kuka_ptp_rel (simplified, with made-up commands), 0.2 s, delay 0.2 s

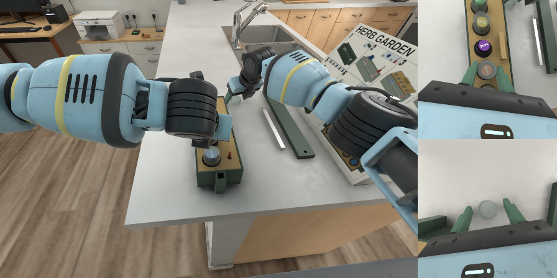R joints 106 15 -80 43 74 -62 12, 764 -173 937, 45 14 -88, 28 -96 -1, 68. L joints 123 14 -95 111 60 -78 86, 499 -40 1020, 58 -18 -80, -28 -96 1, 41. Torso joints 433. Base. Head -6 47. Camera 179 -7 1342, 68 -7 -73, -10 -100 0

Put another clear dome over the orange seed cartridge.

L: PTP_REL {A1 -0.37, A2 -1.22, A3 -0.19, A4 -0.74, A5 -0.35, A6 -2.04, A7 3.00}
L: GRIP(31.3)
